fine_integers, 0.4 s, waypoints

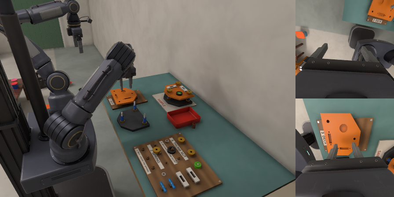R 414 165 83, -1 0 -100, 100 6 -1, 46. L 203 383 276, 0 0 -100, 10 -100 0, 110. Base. Camera 107 -821 663, 35 77 -54, 91 -40 2
41370,16489,8329,-21540,-22779,21,4583,20296,38269,27572,-31343,-1546,-30,11000,0,0,0

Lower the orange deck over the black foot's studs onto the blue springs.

41091,24076,6343,-15681,-27183,-15,4583,20307,38263,27569,-31339,-1546,-33,11000,-1,2,1
